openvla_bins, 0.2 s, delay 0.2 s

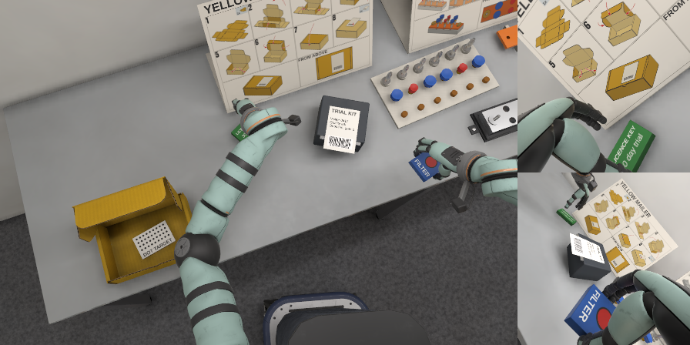R 380 -19 983, -2 24 97, -55 -81 19, 51, tips 13 8 105, 17 71 105, 3 71 105. L -24 -128 1092, 1 28 96, 51 82 -24, 65, tips 13 0 105, 18 -79 106, 3 -78 106. Base. Camera 1932, 0 -28 -96

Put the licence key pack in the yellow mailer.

130 135 125 128 126 123 114 128 128 128 128 128 128 128 128 128 128 128 129 128 127 120 212 128 128 128 128 128 128 128 128 128 128 128 128
